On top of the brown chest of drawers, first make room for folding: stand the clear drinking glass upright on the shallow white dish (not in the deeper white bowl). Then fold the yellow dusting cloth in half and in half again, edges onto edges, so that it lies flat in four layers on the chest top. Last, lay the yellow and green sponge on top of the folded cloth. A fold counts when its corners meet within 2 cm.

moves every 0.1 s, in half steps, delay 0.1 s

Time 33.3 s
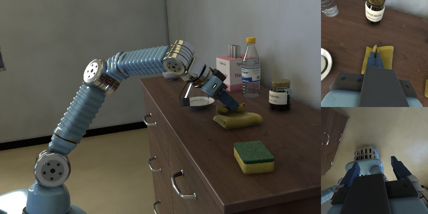C518 R419560351500600500445500417094e352540371 L549578475567572517525500403005e446553510

hold
hold
L490504509
L488512517500500500510
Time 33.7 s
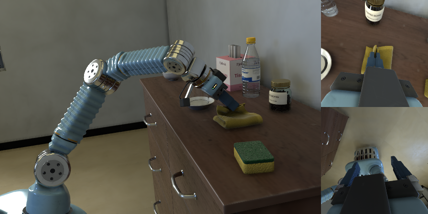C518 R418560351500600500445500417094e352540371 L549578475567572517525500403005e446553510

L488510515
hold
hold
L497496503500500500515
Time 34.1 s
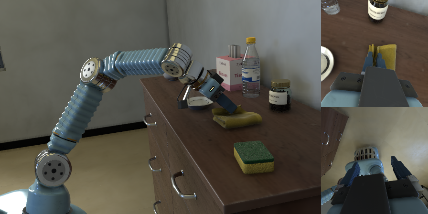C518 R418560351500600500445500417094e352540371 L548580477567572517525500403015e443551511

L495492515e493500508
L491484531501500498512e483494511
L488476540
L488468540500500500500
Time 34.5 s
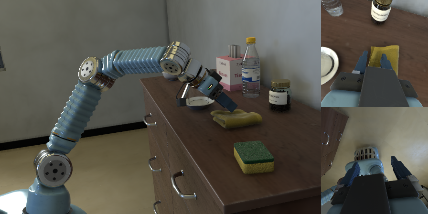C518 R419560351500600500445500417094e352540371 L547579480567572517525500403041e442551512

L489464530
L493462521
L494472511
hold
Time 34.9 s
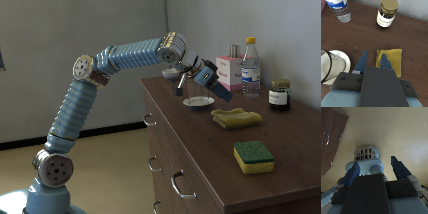C518 R418560351500600500445500417094e352540371 L545572486567572517525500403041e437549513

hold
hold
L497496461504526499515
L497496420506550500531
L495494396506566500500e515512512
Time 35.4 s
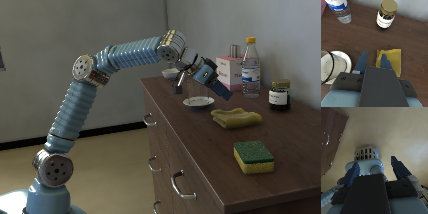C518 R419560351500600500445500417094e352540371 L545571485568572515520501402047e437548513

L495496396506566500526e527522514
L493496400507566498500e538530513
L490496397507566498509
L490496399506566500500
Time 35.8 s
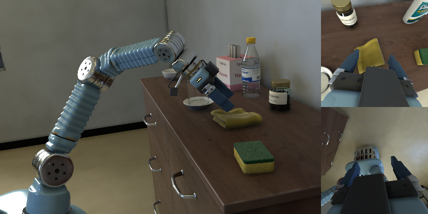C518 R418560351500600500445500417094e352540371 L545571464568572487475506403088e441552515

L488496398506568500500
L489496400506566500500
L487496400506566500500
L487498400507566498500
